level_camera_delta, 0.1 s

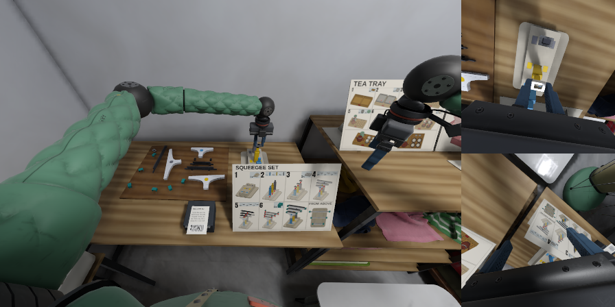R 417 315 334, -1 100 0, -66 0 -75, 110. L 148 520 633, 0 100 0, 100 0 -2, 27. Base. Camera 698, 0 68 73, 100 0 0

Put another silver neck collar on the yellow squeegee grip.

R500500500 L498500500500500500491 B500500500
